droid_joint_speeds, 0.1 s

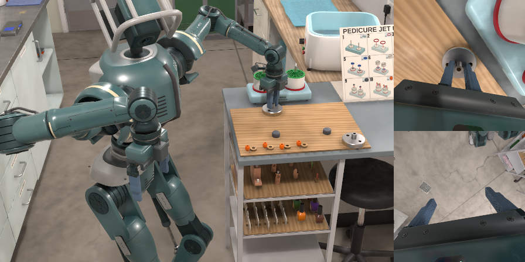R joints 14 111 10 120 -60 100 -148, 299 -376 291, 0 0 -100, 0 100 0, 110. L joints 71 104 -89 112 88 -72 -14, 282 513 42, 0 -1 -100, 37 93 -1, 23. Torso joints 429. Base. Camera 873 -1181 1040, -41 74 -53, 89 46 -4

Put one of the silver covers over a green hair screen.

[-0.01, 0.00, 0.00, 0.00, 0.00, 0.00, 0.00, 0.00, -0.01, -0.02, 0.01, -0.01, 0.00, 0.00, 0.00, 0.89, 0.000, 0.000, 0.000, 0.00]
